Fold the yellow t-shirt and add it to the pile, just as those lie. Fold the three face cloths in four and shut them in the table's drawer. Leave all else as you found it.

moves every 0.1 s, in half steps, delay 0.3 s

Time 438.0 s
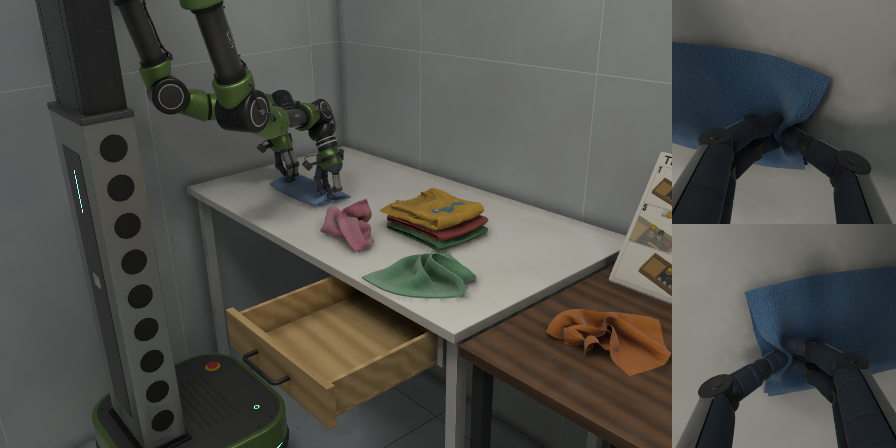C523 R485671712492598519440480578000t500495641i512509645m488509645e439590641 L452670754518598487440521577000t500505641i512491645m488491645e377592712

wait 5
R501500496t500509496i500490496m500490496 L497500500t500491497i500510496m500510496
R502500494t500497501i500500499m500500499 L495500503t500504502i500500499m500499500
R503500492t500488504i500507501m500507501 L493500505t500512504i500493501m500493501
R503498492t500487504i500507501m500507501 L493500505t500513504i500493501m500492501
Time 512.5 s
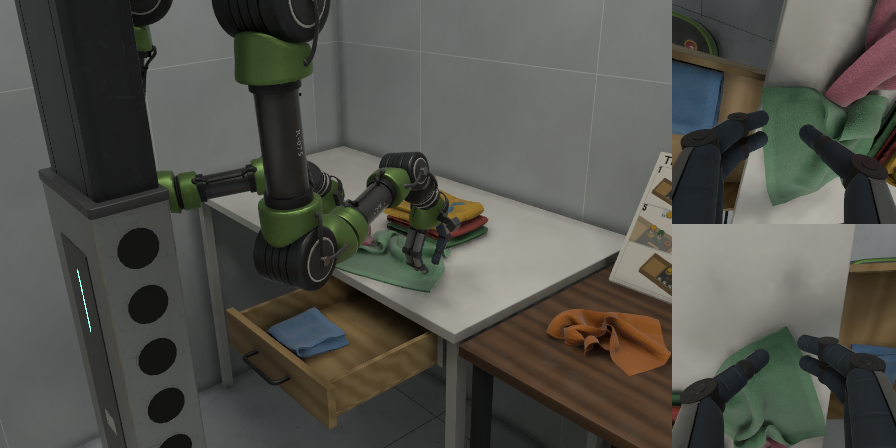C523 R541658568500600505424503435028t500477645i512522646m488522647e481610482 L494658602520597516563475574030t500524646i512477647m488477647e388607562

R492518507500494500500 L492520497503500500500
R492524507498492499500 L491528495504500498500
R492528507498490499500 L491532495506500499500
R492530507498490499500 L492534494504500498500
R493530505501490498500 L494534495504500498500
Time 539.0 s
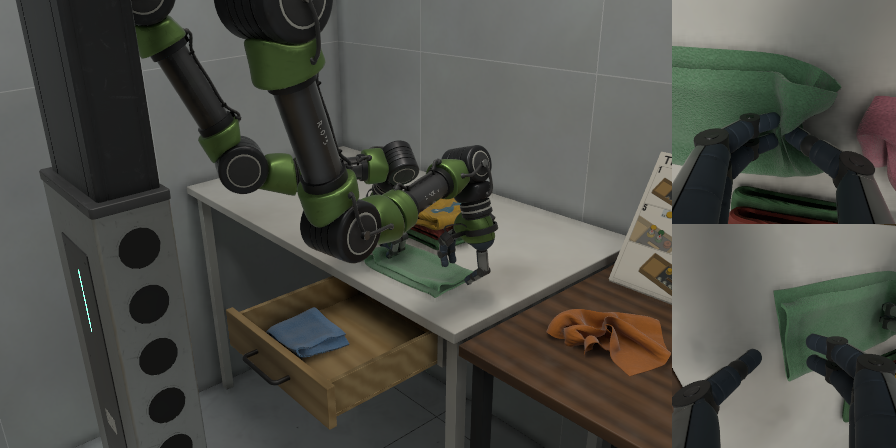C523 R557662566480592534442461572043t500469646i512530647m488530647e498607499 L523670611511599494438512578004t500509642i512488645m488488645e445603577

L495488506468500473500i500515494m500516493
L495490503473500476500
L495492503479500481500
L498494503487500490500i500516493
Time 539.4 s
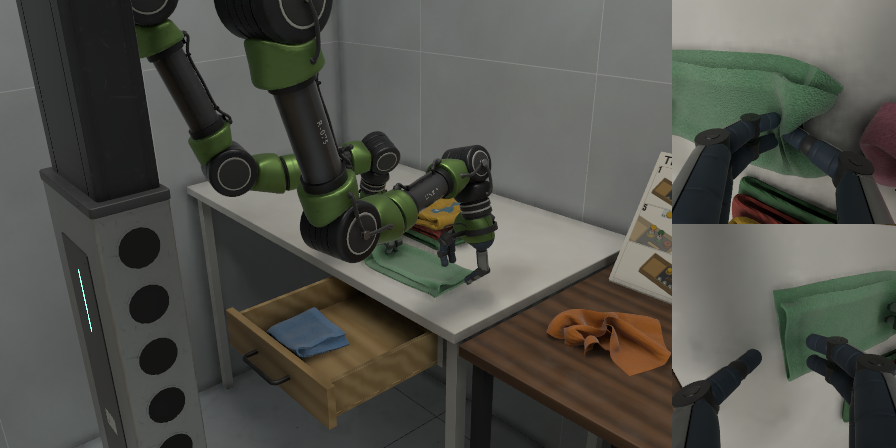C523 R557662566480592533442461572043t500469646i512530647m488530647e497607499 L522669612526593473442538572003t500508642i512488645m488488645e439605579

hold
hold
hold
R494498508497500498500 L500500497498500499500
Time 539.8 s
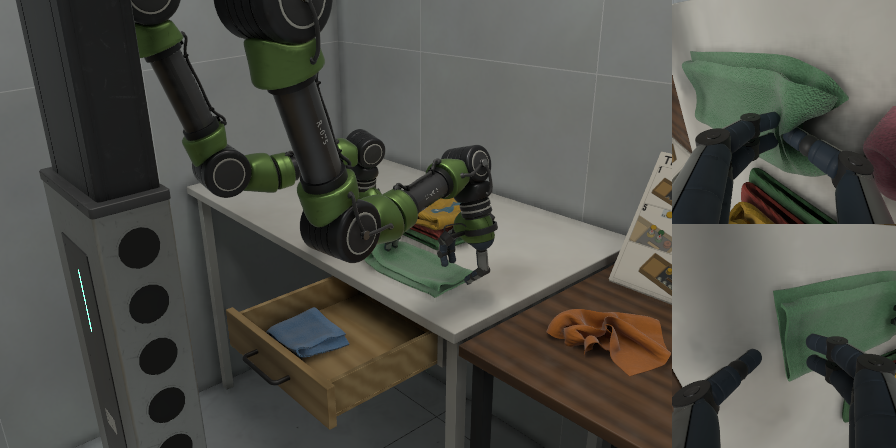C523 R557662566480592533442461572043t500469646i512530647m488530647e497607499 L522667613537584460448554566003t500508642i512488646m488488646e435606581

R488500519494500495500 L498500499497500498500
R478500531487500490500 L498500499495500496500
R473504537483500486500 L497498500494500495500
R472506539481500485500 L497498500495500493500
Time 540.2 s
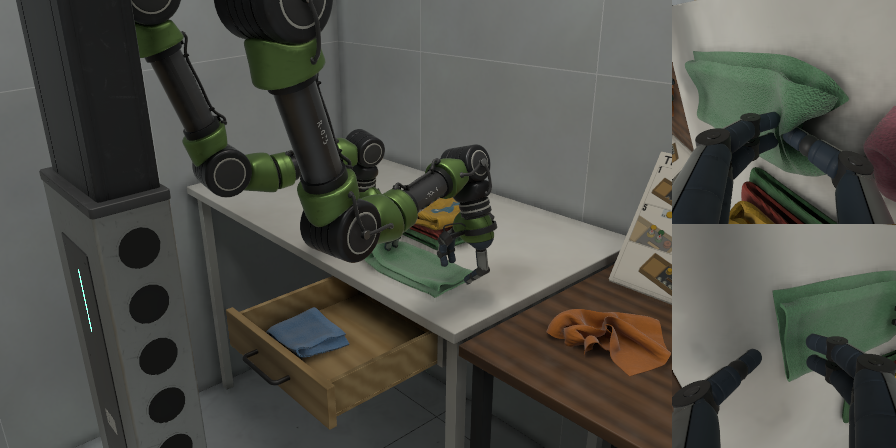C523 R557662567481593532442463572043t500469646i512530647m488530647e497607499 L522667612537583459448555565003t500508642i512488646m488488646e435606581

R474510536480500484500 L497498500495500493500
R478512531478500486500 L498500499495500496500
R483516525478500486500 L498500499495500496500
R486520517481500485500
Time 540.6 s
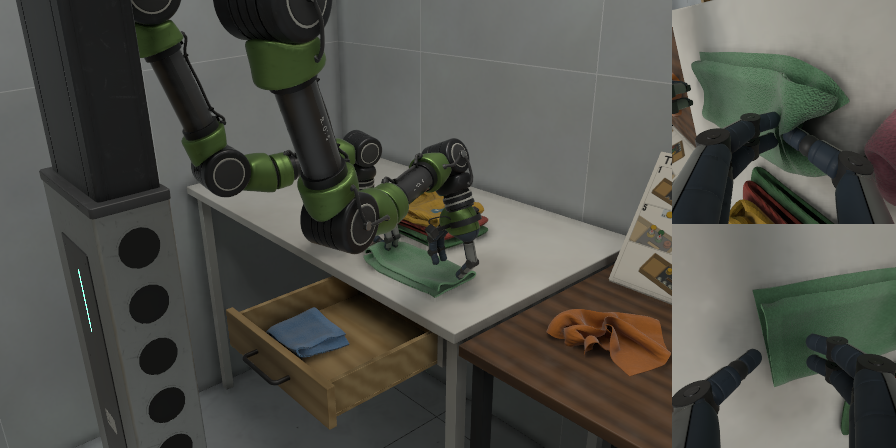C523 R553663574488597523440475576043t500469646i512530647m488530647e497605504 L522667613540581457450559563003t500508642i512488646m488488646e435606581

R490524510483500486500 L498498499
R495528503489500491500
R497528500
R497520500498500499500
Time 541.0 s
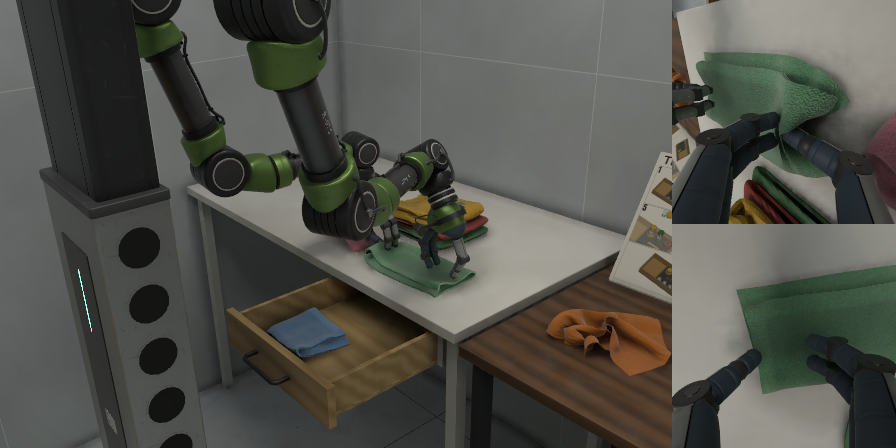C523 R550666578498600510438491578043t500469646i512530647m488530647e497603511 L522668613541579455451561562003t500508641i512488646m488488646e434606581

R496510502t500501500i500499500m500499500
R495504503t500506499i500496499m500495499
R495502503t500512497i500492498m500491498
R493502505t500520494i500486497m500485496
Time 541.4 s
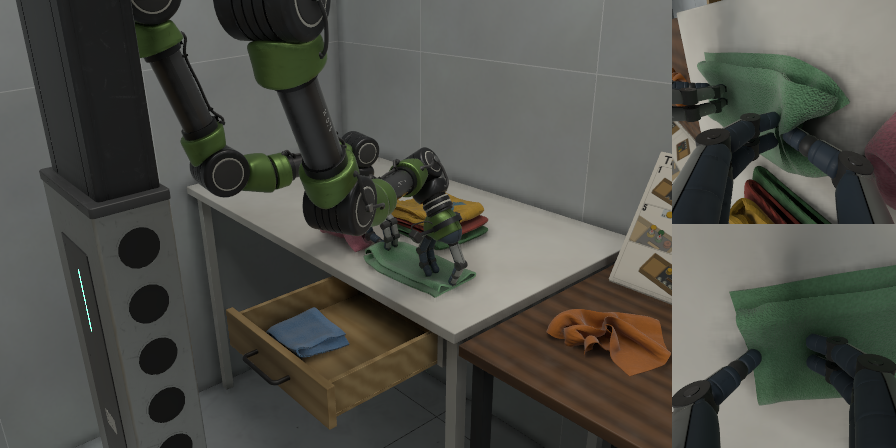C523 R550670578500600506438496578043t500469646i512530647m488530647e498602514 L522667613541579455451561562003t500508641i512488646m488488646e434606581

R495502503t500523491i500482495m500482494
R495500503t500518493i500484495m500484495
R496500502t500509497i500489497m500490498
R495498503t500503501i500493499m500494500
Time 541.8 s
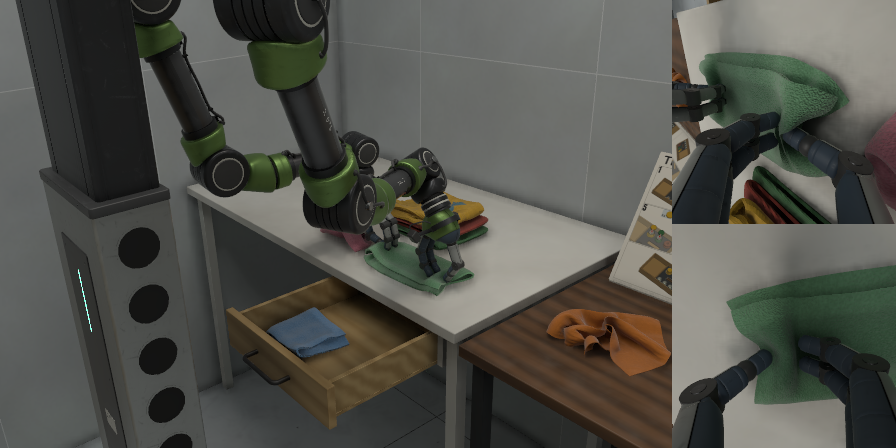C523 R549671579501600505438496578018t500484642i512520644m488519644e498602514 L522667613541579455451561562003t500507641i512488646m488488646e434606581

R495500503
R495500503t500504500m500494499
R495500503t500507498i500492498m500492498
Rt500508497i500491497m500491497
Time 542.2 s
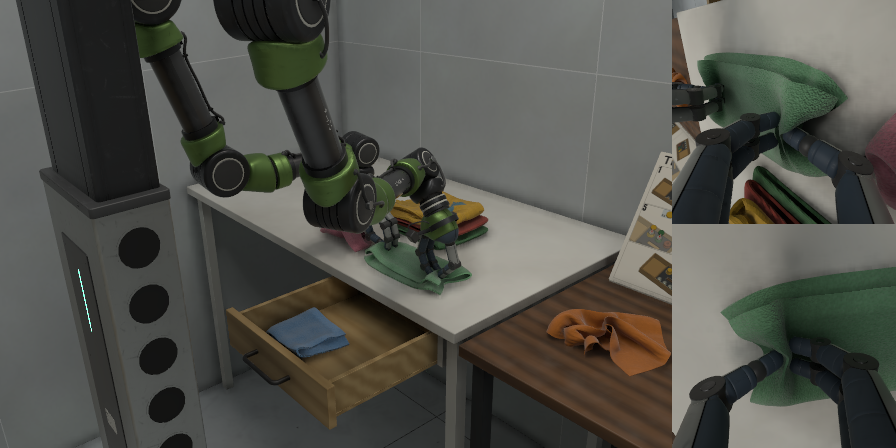C523 R548671580500600505438496578004t500491640i512513644m488512644e497602515 L522667612541579455451561562003t500507641i512488646m488488646e434606581

R496500502t500507498i500492498
Rt500506498i500493498m500493497
R497500500t500512495i500488496m500488496
Rt500514494i500487495m500487495
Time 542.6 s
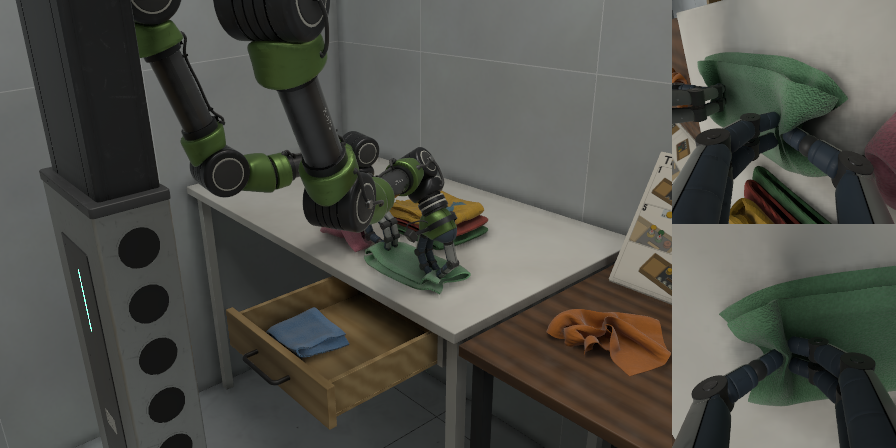C523 R548671581500600505438496578003t500491641i512512644m488511645e497602516 L522667613541579455451561562003t500507641i512488646m488488646e434606581

Rt500515493i500486494m500486494
hold
Rt500515493i500486494m500486494
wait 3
Ri500485494
hold
hold
Rt500516492
hold
hold
R500496497505500504500 L498496499
R500492497511500506500 L498494499502498501500
R499486494517500511500 L498490499503498502500
R501480493522500514500m500485493 L497486498505500504500
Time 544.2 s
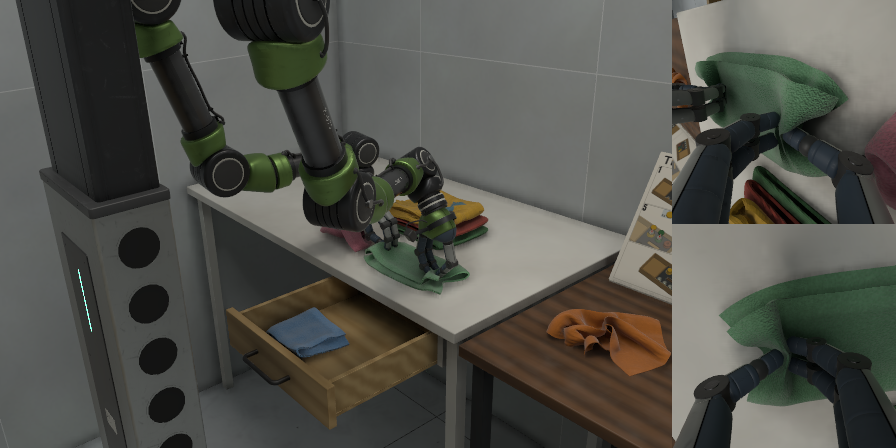C523 R547671581500600506438496578001t500492642i512511645m488510645e497601516 L522667613541579455451561562003t500507641i512488646m488488646e434606581

R501478493525500520500 L497484498508500503500
R501476493525500520500 L497484498508500503500
R501478493526500518500 L498484499508498503500
R501476493526500518500i500484493 L498484499505498504500
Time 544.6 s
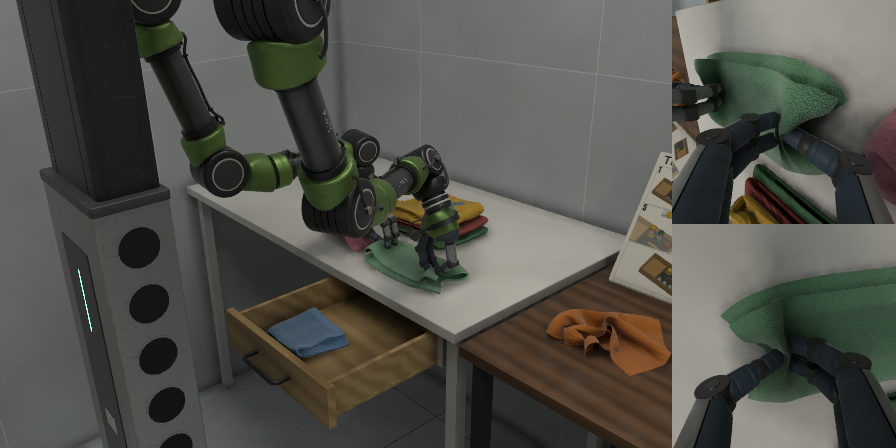C523 R547669581494599514439485578001t500492642i512511645m488510645e497603512 L522666613541580456450560563003t500508641i512488646m488488646e434606581

R501478493528500519500 L498484499505500504500
R501478493525500520500 L498486499505500504500
R499482494522500517500 L498488499506500502500
R500484497517500511500 L498490499
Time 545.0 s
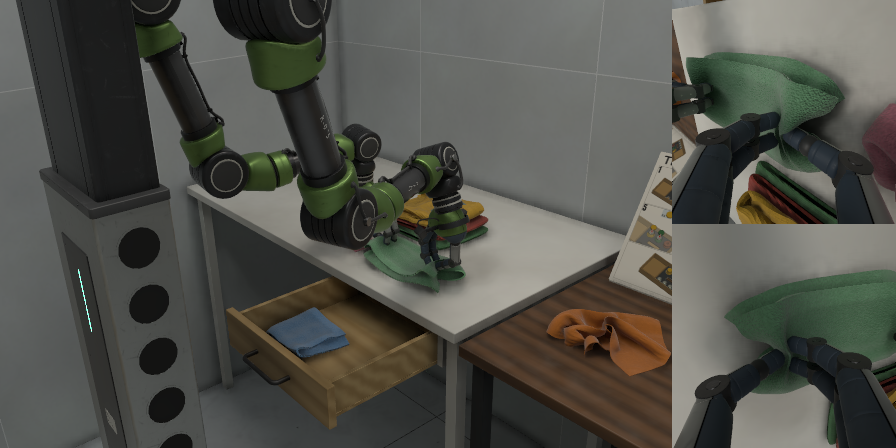C523 R547665580483594530442466573001t500493641i512511646m488510645e497605506 L521663613539583460448556565003t500508642i512488646m488488646e434607580

R500490497511500506500
Rm500484493 Lt500484492
L497498500
hold
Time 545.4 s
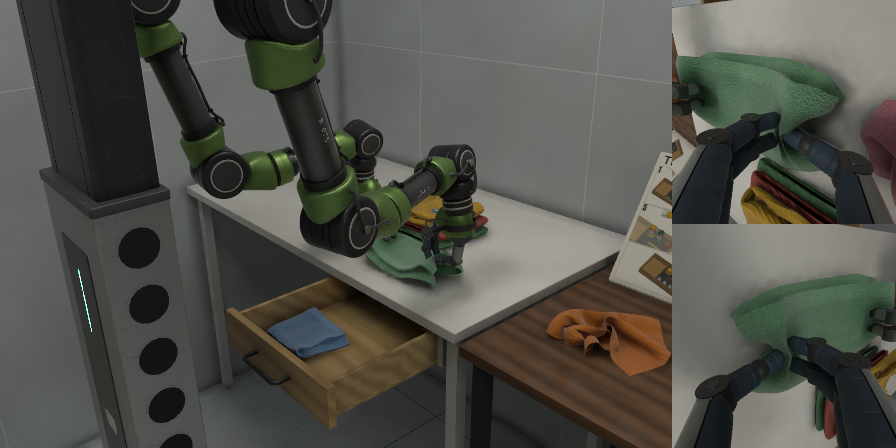C523 R547661580473586543446449567001t500493641i512511646m488511645e497606502 L521661613538585463447553567003t500508642i512488646m488488646e434607580

hold
hold
hold
R496494492 L497494490
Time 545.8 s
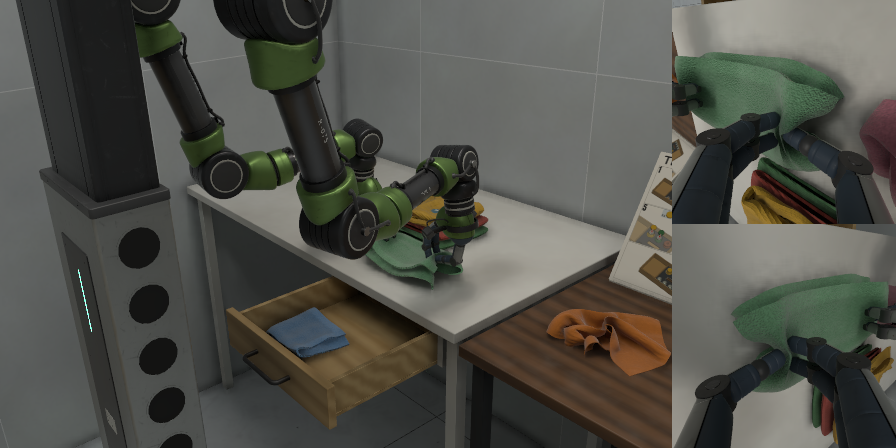C523 R547661580472585545447448566001t500493641i512511646m488511646e497606501 L521661613538585463447553567003t500508642i512488646m488488646e434607580

R494490482 L494490482
R491484473500502500500 L491484473
R490480467 L489480469503498500500
R489478466501502498500 L490478464
R489480466 L490478464501498498500
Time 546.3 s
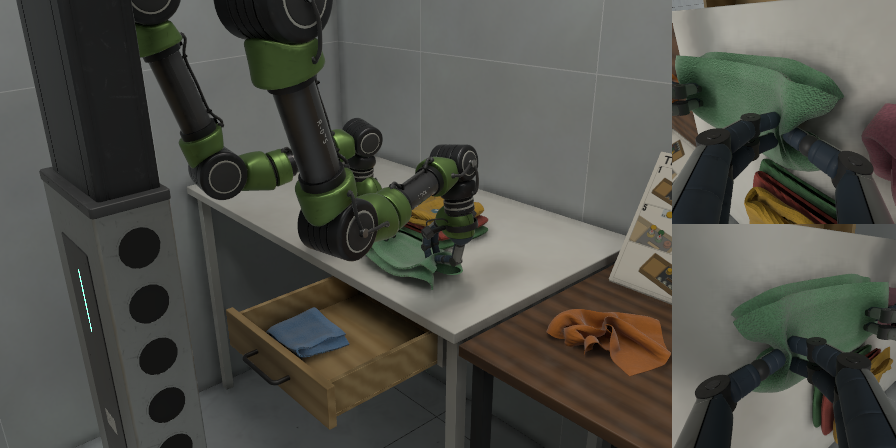C523 R547660578472585545447448567001t500493641i512511646m488511646e496607500 L521660611538585463447553566003t500508642i512488646m488488646e433607579

R491482470 L491482470
R493486474 L491486475
L495490486
R498496493 L496496492
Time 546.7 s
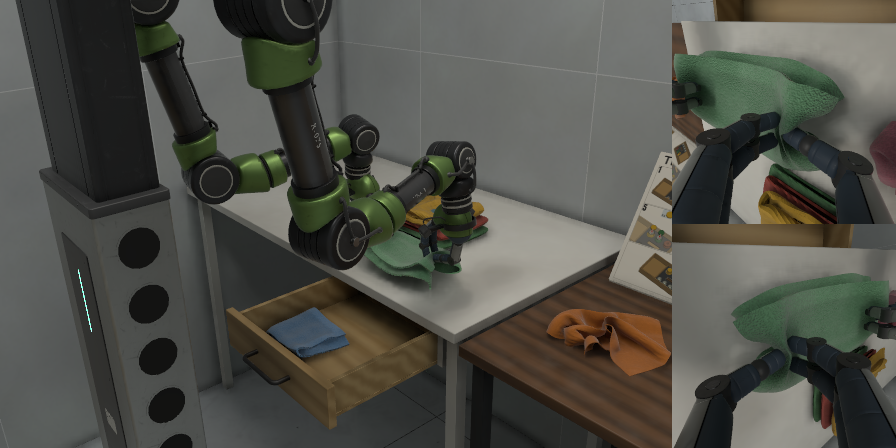C523 R545656572473585545447448567001t500493641i512511646m488511646e493608495 L519656605538585464446552567003t500508642i512488646m488488646e430608576

hold
R498498499
L498498499
hold
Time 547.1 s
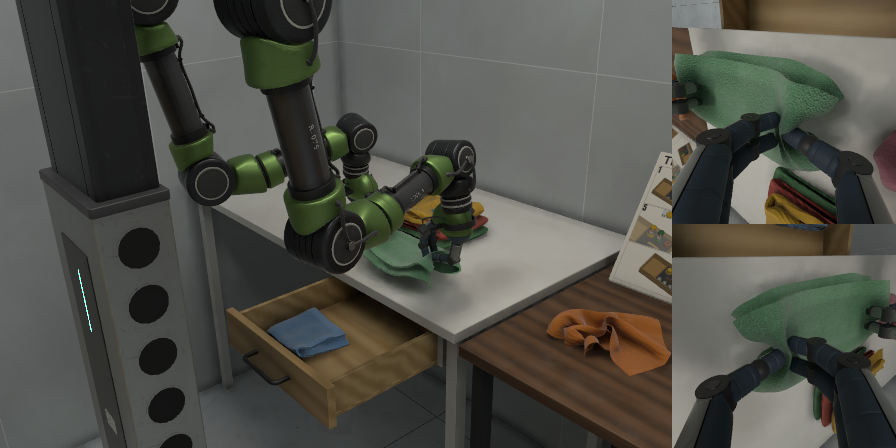C523 R545655570473585545447448567001t500493641i512511646m488511646e491609493 L518655603539585464446552566003t500508642i512488646m488488646e428608575

hold
B495499500
B483498500
R497496498501500498500 L497496498501500498500 B469497500
B457495501
B447494501
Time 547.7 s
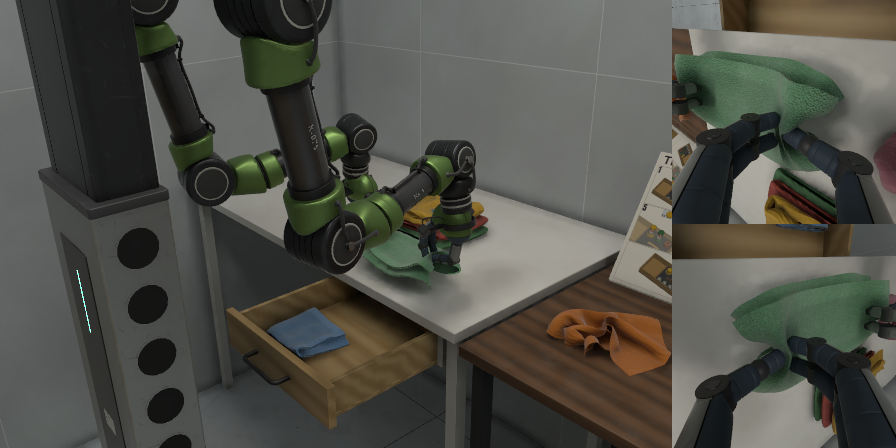C523 R544655569473585545447448567001t500493641i512511646m488511646e491609493 L518656602538585464446552566003t500508642i512488646m488488646e428608574

B441493501
B440493500
R503502502 L503502502 B443493500
B448494500
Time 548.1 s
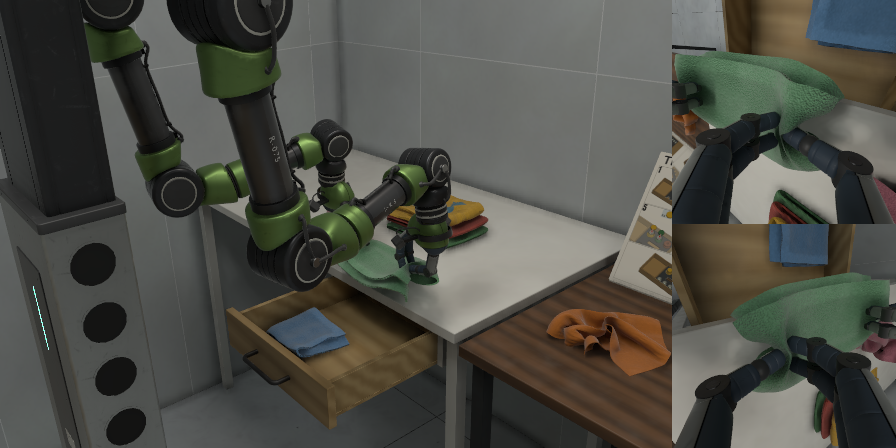C523 R529655554474585546447448567001t500493641i512511646m488511646e478609480 L502655587539585464447552567003t500508642i512488646m488488646e414609562

B457495501
B468497501
B480498500
hold
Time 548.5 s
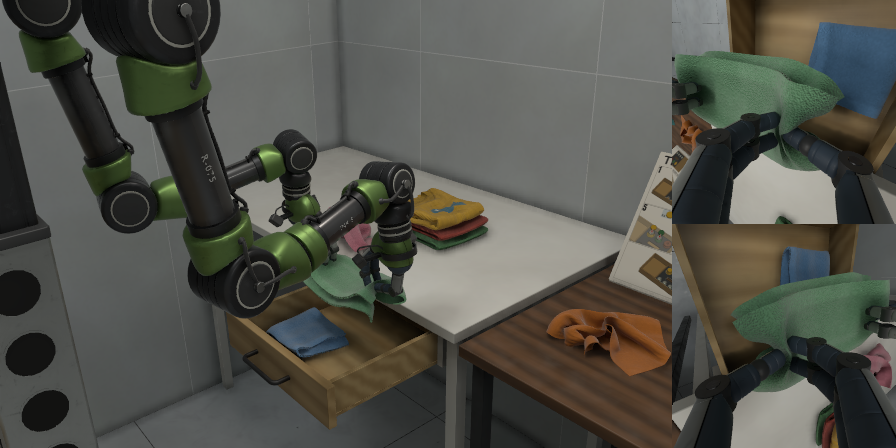C523 R511655537474585546447448566001t500493641i512511646m488511646e460609462 L485655570539585465447552567003t500508642i512488646m488488646e397608544

hold
hold
hold
hold
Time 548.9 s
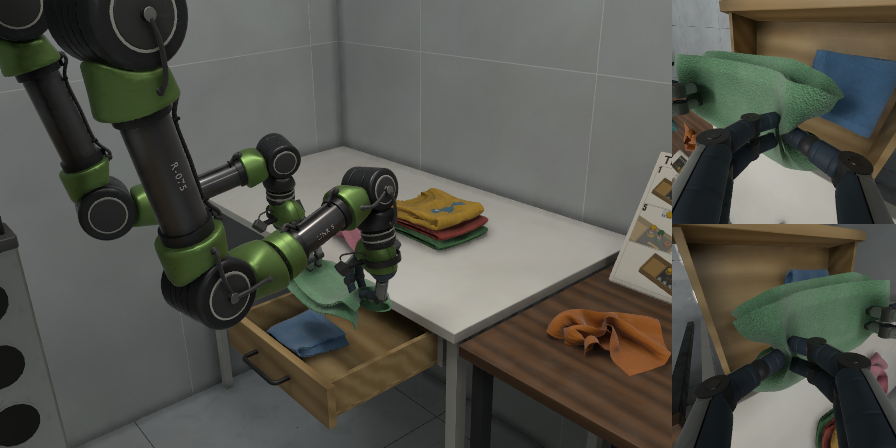C523 R506655532474585546446448566001t500493641i512511646m488511646e453609455 L479655565539585465447552567003t500508642i512488646m488488646e390608537

hold
hold
hold
hold
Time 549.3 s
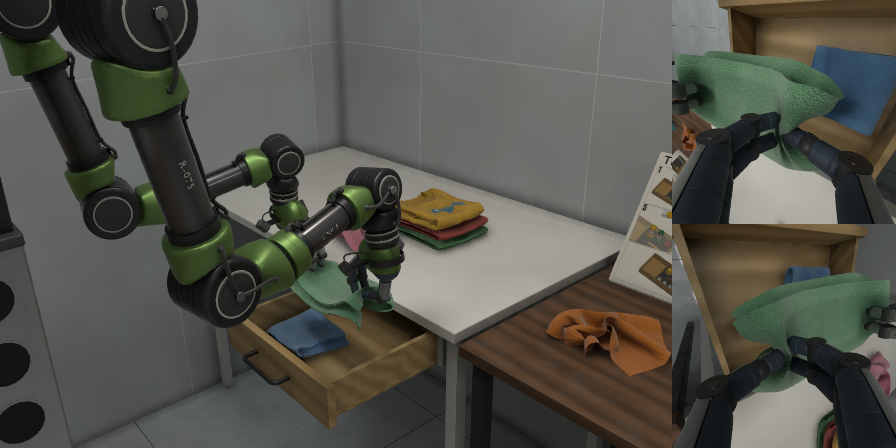C523 R507655533474585546447448567001t500493641i512511646m488511646e453609456 L480655565539585464447552566003t500508642i512488646m488488646e390608537

hold
hold
hold
R498498496 L501502493
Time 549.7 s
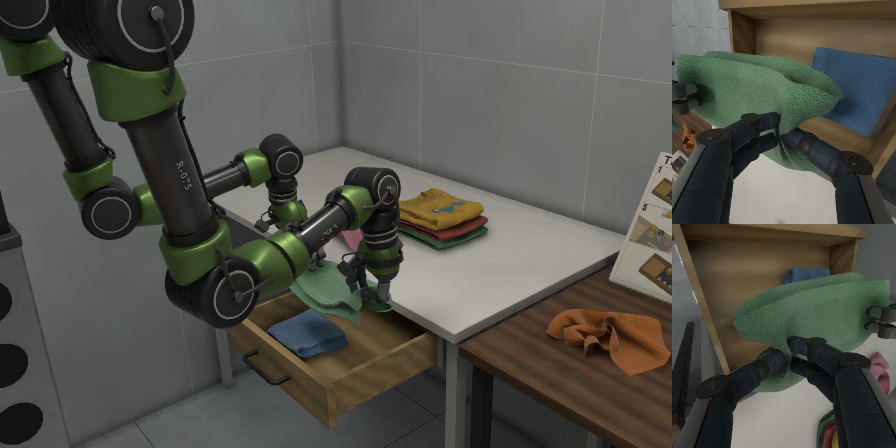C523 R506655532474585546447448567001t500493641i512511646m488511646e453609456 L480655565539585464447552566003t500508642i512488646m488488646e390608537

R501500493 L503508487
R501500488 L506516479
R501500486 L508524473502500501500
R502502481 L513530467
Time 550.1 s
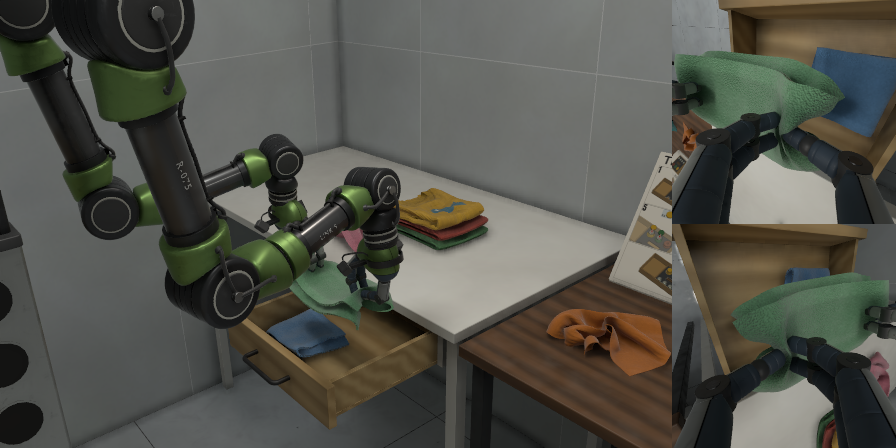C523 R506655532474585546447448566001t500493641i512511646m488511646e453609456 L480655565539585465447552566003t500508642i512488646m488488646e390608537

R503502480 L514534463502500501500
R503504477 L515538461502500501500
R503504477 L517540462
R505506478 L517542465502500501500
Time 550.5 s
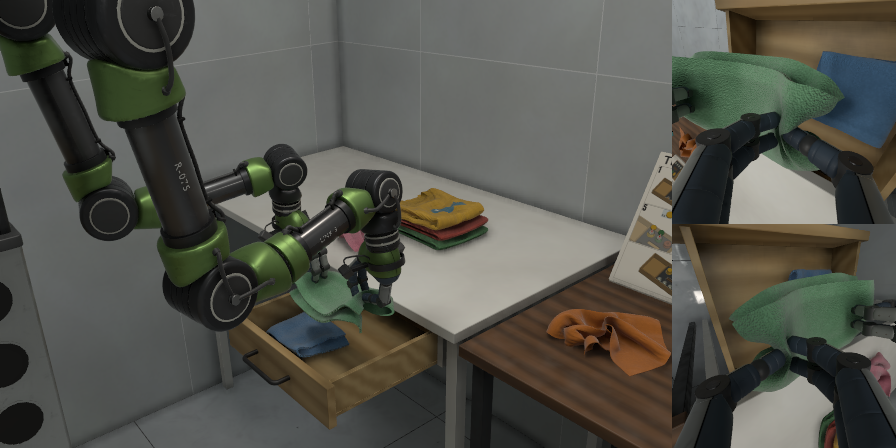C523 R507655530474585546447448566001t500493641i512511646m488511646e453609454 L482660560538585465446551567003t500508642i512488646m488488646e390608536

R506506479 L519542466502500501500
R508506481 L519542469504500501500
R508506483 L521542470506500502500
R508508483 L521544470506500505500
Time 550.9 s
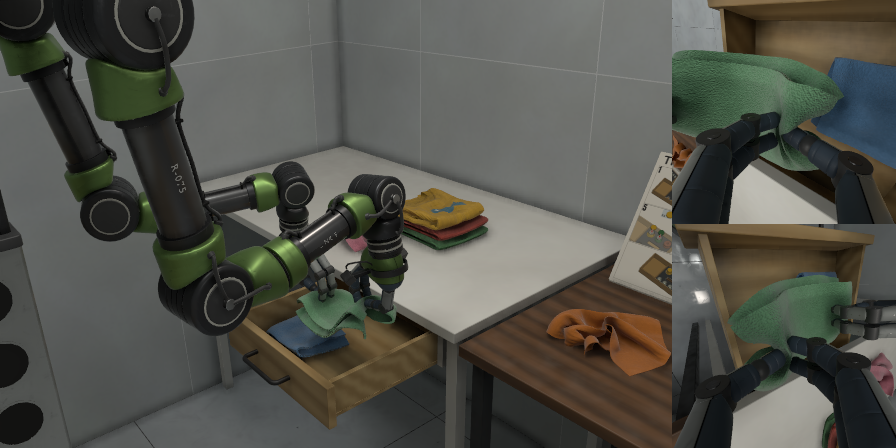C523 R508656526474585546447448566001t500493641i512511646m488511646e451609452 L486668553537586466446550567003t500508642i512488646m488488646e391608535

R511508483 L519546472506500505500
R511510483 L518548474506500505500
R510510485 L517546475506500505500
R507510488 L515542478505500504500
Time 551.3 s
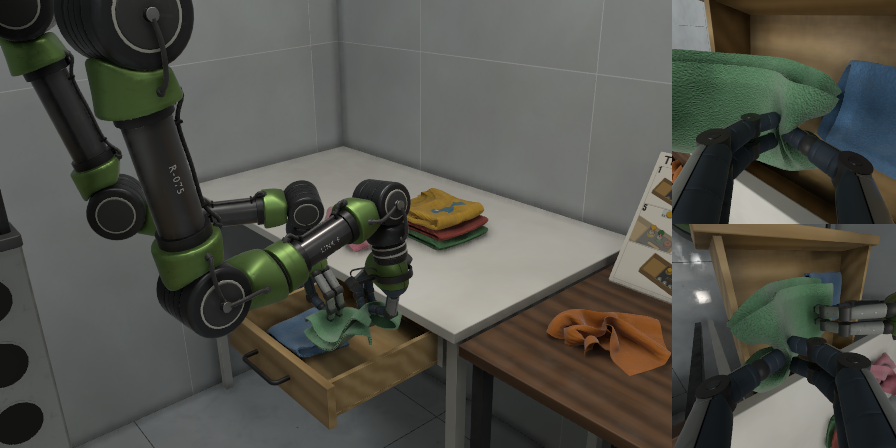C523 R510658523474585546447448566001t500493641i512511646m488511646e451609451 L489675549536588468445547569003t500508642i512488646m488488646e395607535

R506508489 L512536481505500504500
R505506491 L508530486
R503504492 L507520491504500501500
L502508494504500501500t500489495i500512495m500512495
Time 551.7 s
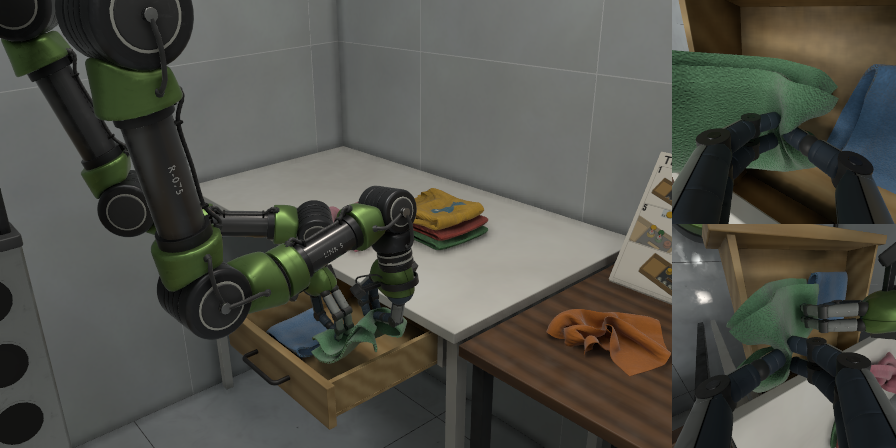C523 R512660520474585546447448566001t500493641i512511646m488511646e451609451 L493685544533590472443543571003t500508642i512488646m488488646e401606534

L500498497505500504500t500501501i500501499m500502499
L496492502505500504500t500509503i500495501m500495501
L495492506505500504500t500511503i500493501m500493501
L491492508505500504500t500514502i500490501m500490501
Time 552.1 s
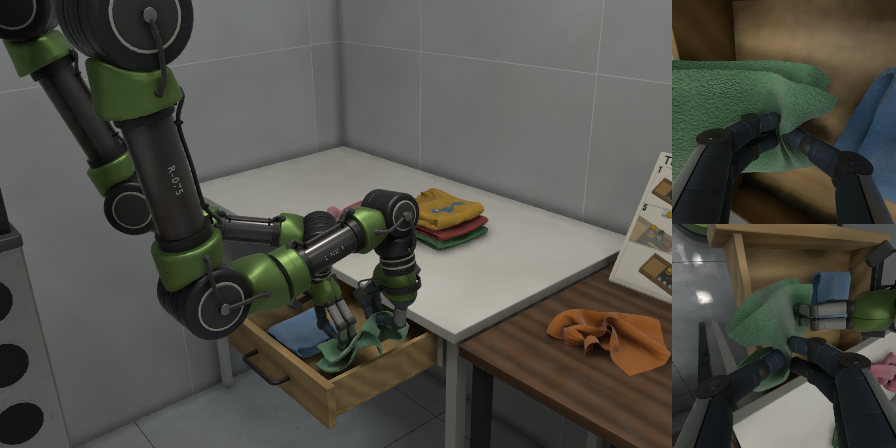C523 R513661519474585546447448566001t500493641i512511646m488511646e451609451 L494688542532591474443540572003t500508642i512488646m488488646e404605534

L490492510505500504500t500507501i500495500m500495500
L490492510505500504500t500507500i500493500m500493500
L490492510505500504500t500503500i500496500m500496500
L490492510505500504500t500506500i500493500m500493500
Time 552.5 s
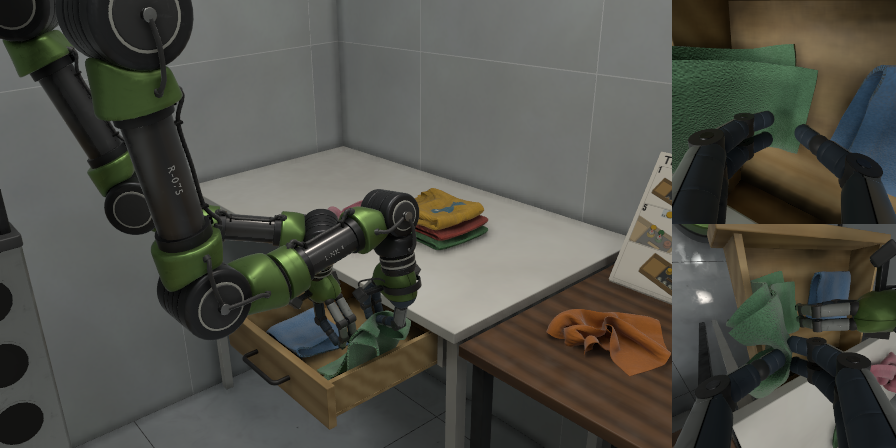C523 R513661519474585546447448566001t500493641i512511646m488511646e451609451 L493687543529593477442536573024t500521646i512480647m488480647e405605533

L490492510505500504500t500503500i500496500m500496500
L490492510505500504500t500506500i500494500m500494500
L493492509505500504500t500503500i500497500m500497500
L491488511500500500500t500503500i500497500m500497500
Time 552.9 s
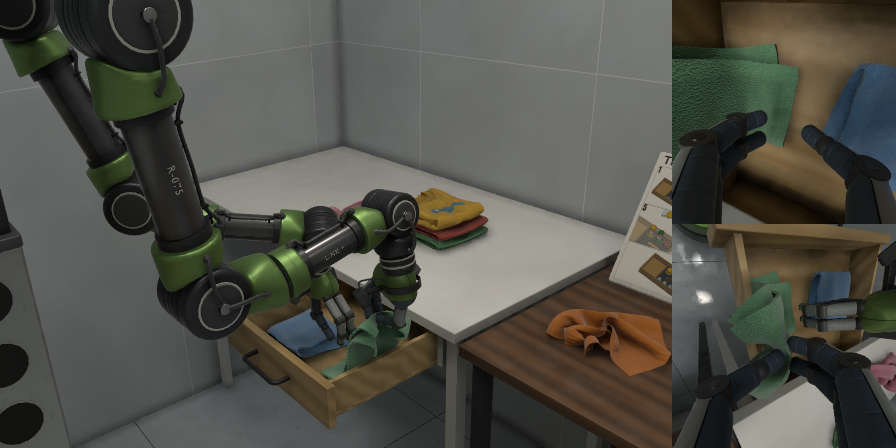C523 R513661519474585546447448566001t500493641i512511646m488511646e451609451 L492686545527594479441533574036t500527646i512474647m488474647e404605533

L489482511495500496500t500499500i500501500m500501500
L483474515489500491500t500499500i500501500m500501500
L480468520484500488500t500497500i500503500m500503500
L479468524481500482500t500495499i500504499m500504499
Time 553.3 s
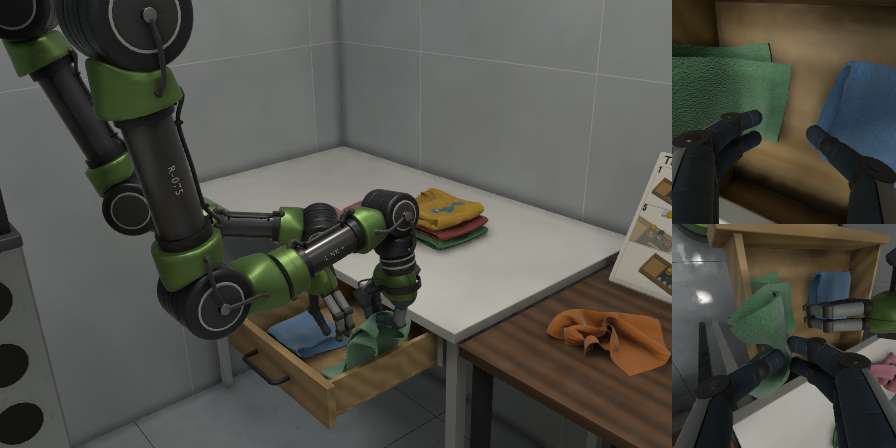C523 R513661519474585546447448566001t500493641i512511646m488511646e451609451 L490684547526595481441531574044t500531646i512470647m488470647e404605533

L477470525479500481500t500497500i500503500m500503500
L477474525478500483500t500495499i500504499m500504499
L480476525478500483500t500489497i500509498m500508498
L477480525478500483500t500499500i500501500m500501500
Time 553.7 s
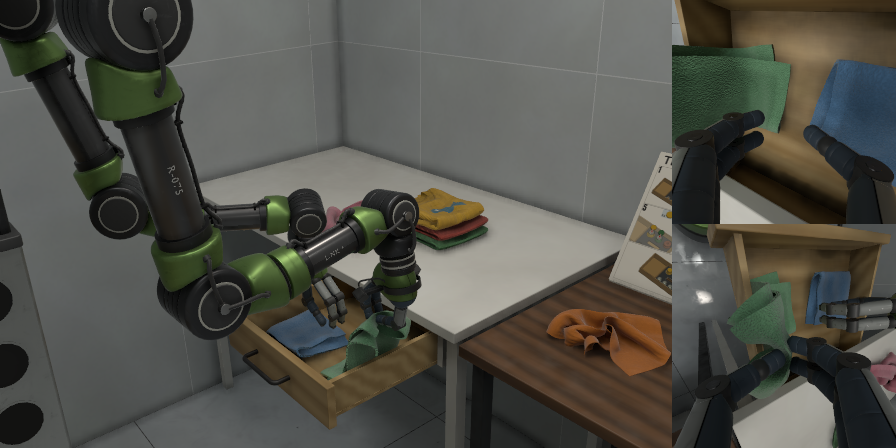C523 R513661519474585546447448566001t500493641i512511646m488511646e451609451 L487679551533590472444543570037t500527645i512474646m488473646e397607535

L479484524478500483500t500494498i500505499m500505499
L479488524478500483500t500501502i500500501m500500501
L483490522481500482500t500499500
L484494518486500486500t500493498i500506499m500506499
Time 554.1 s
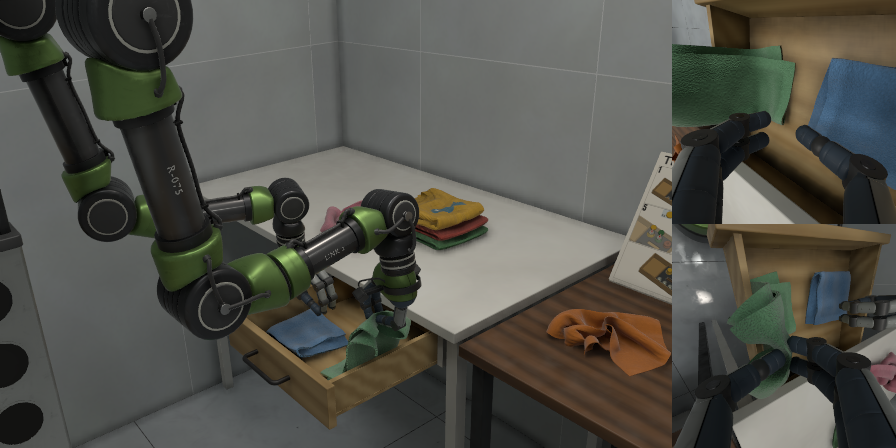C523 R513661519474585546447448566001t500493641i512511646m488511646e451609451 L484675555542582461448557564024t500520644i512479645m488479645e390609535

L487496513489500491500t500500501i500500501m500500501
L492498507494500495500t500492498i500506498m500506498
Lt500503502i500500501m500500501
Lt500496499i500504499m500504499
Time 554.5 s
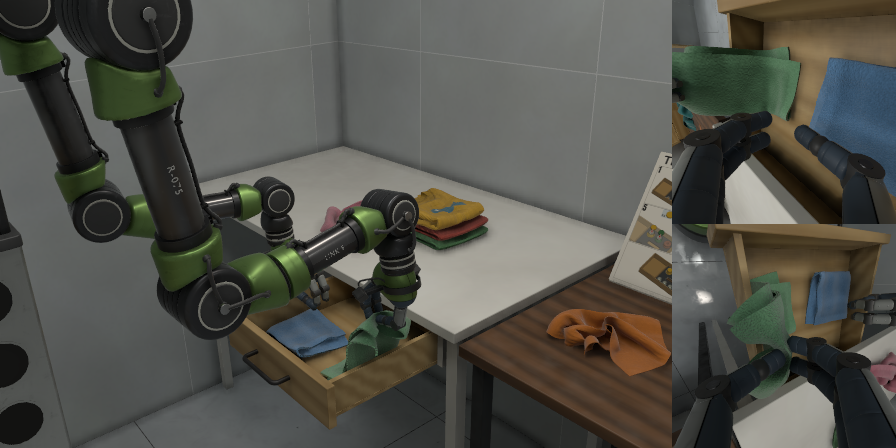C523 R513661519474585546447448566001t500493641i512511646m488511646e451609451 L481673559550571451456570556019t500517643i512482646m488481646e385609536

Lt500504502i500499501m500499501
Li500499501m500499501
Lt500502501
L500498490t500501501
L502500478t500499500
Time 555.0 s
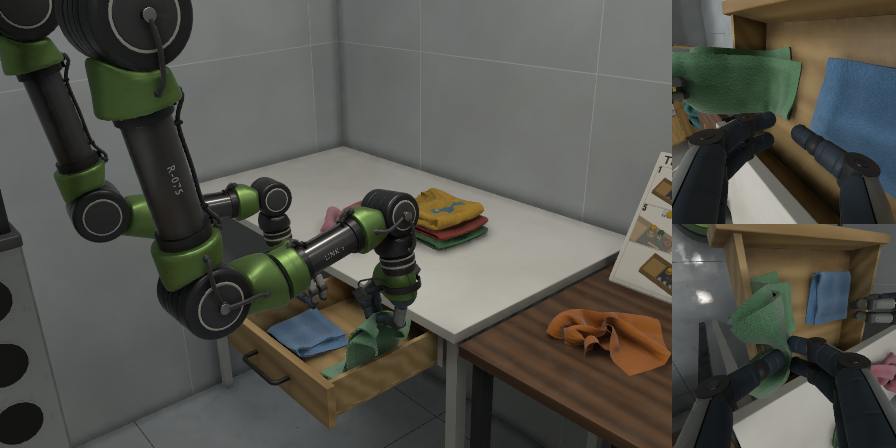C523 R513661519474585546447448566001t500493641i512511646m488511646e451609451 L481673559551569449457572554015t500516644i512484646m488484646e385609536

L501502463500502503500t500501500i500501500m500501500
L502504453502502504500t500499500
L505506442502502504500m500502500
L508510435502502504500m500501500
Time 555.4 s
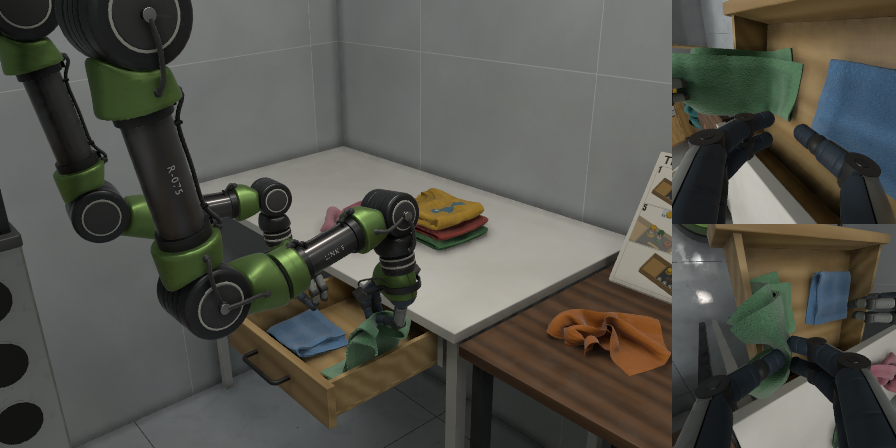C523 R513661519474585546447448566001t500493641i512511646m488511646e451609451 L481673558551570449456572554019t500518646i512482647m488482647e385609536

L509516433502504507500t500496499i500503499m500503499
L508520435502504507500t500498500i500502500m500502500
L510522439502504507500t500496498i500503499m500503499
L510526442t500499500i500502500m500502500
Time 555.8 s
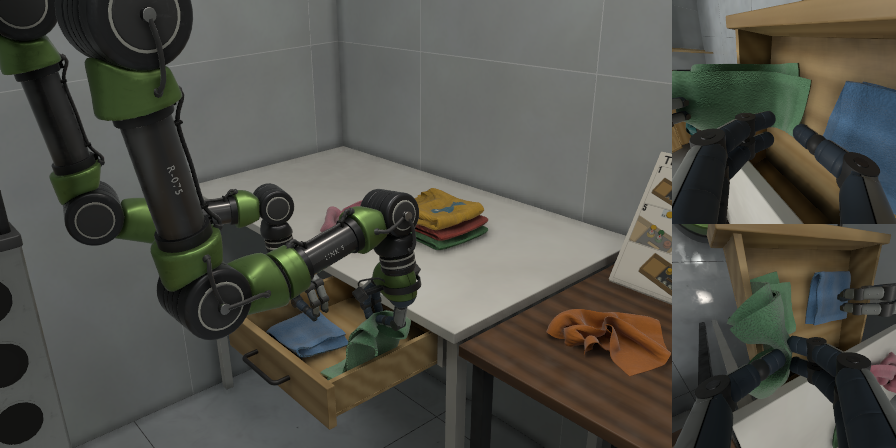C523 R513661519474585546447448566001t500493641i512511646m488511646e451609451 L482674548549571450455570556017t500517646i512483647m488483647e383610534

L511528445502502504500t500497499
L510530449501504506500t500500501
L513530451503504505500t500497499i500503499m500503499
L515534456502502504500t500502500i500499500m500499500
